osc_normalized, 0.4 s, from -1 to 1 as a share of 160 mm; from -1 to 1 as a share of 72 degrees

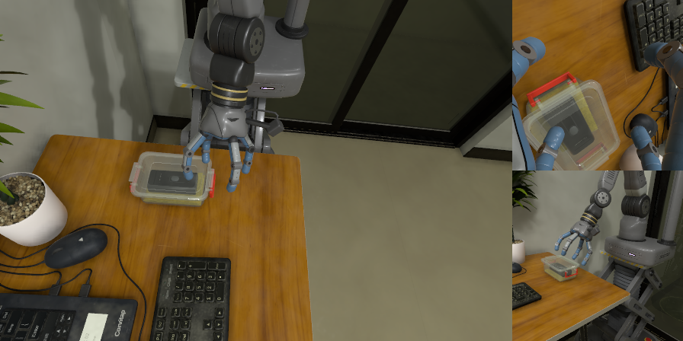R 388 -6 117, 51 -7 -86, 38 -87 30, 100, tips 0 -59 123, 54 0 123, 0 54 123, -54 0 123. Camera 688 14 582, -55 9 -83, -2 99 12

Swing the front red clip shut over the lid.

[-0.012, 0.188, -0.089, -0.073, -0.168, -0.143, -0.22, 0.000, 0.023, 0.001, -0.001, 0.000, 0.000, 0.000, -0.001, 0.000, 0.001, 0.000, 0.007]
